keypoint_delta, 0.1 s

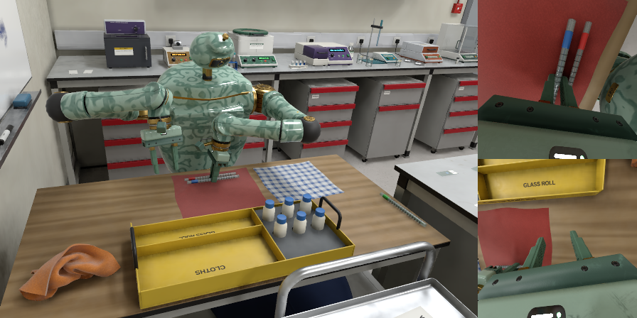R -195 504 938, 13 97 -23, -88 1 -48, 49. L -64 647 1142, -17 98 -5, -33 -1 94, 12. Base. Camera 1462, 2 44 90, 100 -5 0

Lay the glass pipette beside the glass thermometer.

R500500500 L500500500502501495499501503
